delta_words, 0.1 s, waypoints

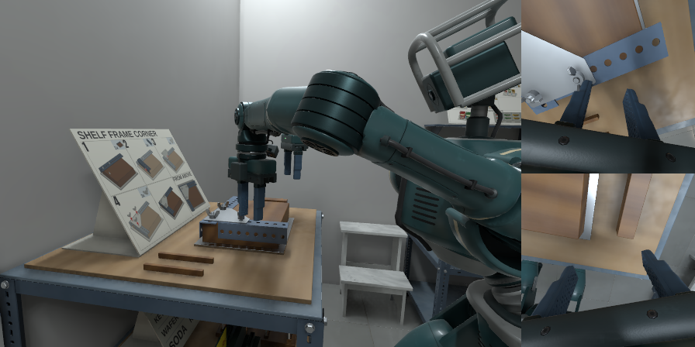R 101 136 934, 0 100 0, -22 0 97, 80. L -18 185 653, 0 100 0, 67 0 -74, 40. Base. Camera 1133, 0 15 99, 100 -2 0

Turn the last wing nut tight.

R left 1 near 1 tipaway 0 L left 21 ccw 1 open 1 B500500500
